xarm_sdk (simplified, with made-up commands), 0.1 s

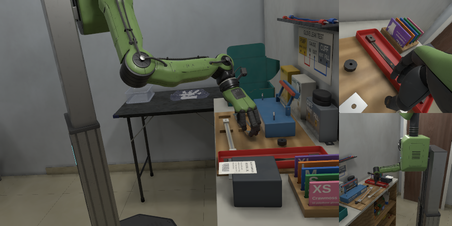R 350 -484 941, 7 -2 -100, -8 -100 1, 35, tips 15 22 124, 23 73 126, 6 72 125, -10 40 66. Base. Camera -188 -1217 1317, 34 89 -31, 91 -39 -12
arm.set_servo_cartesian([350.3, -484.0, 941.3, 179.4, -3.8, -4.7])
arm.set_gripper_position(311)
arm.move_thumb(15.4, 22.5, 124.3)
arm.move_index(23.4, 72.7, 125.7)
arm.move_middle(6.2, 72.4, 125.1)
arm.move_ring(-9.8, 40.1, 66.0)
base.move(0.0, 0.0, 0.0)

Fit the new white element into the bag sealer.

arm.set_servo_cartesian([349.8, -467.0, 943.1, 179.7, -3.4, 4.8])
arm.set_gripper_position(275)
arm.move_thumb(15.4, 25.5, 123.3)
arm.move_index(23.4, 69.7, 124.7)
arm.move_middle(6.2, 71.0, 125.1)
arm.move_ring(-9.9, 40.7, 65.7)
base.move(-0.1, 0.0, 0.0)
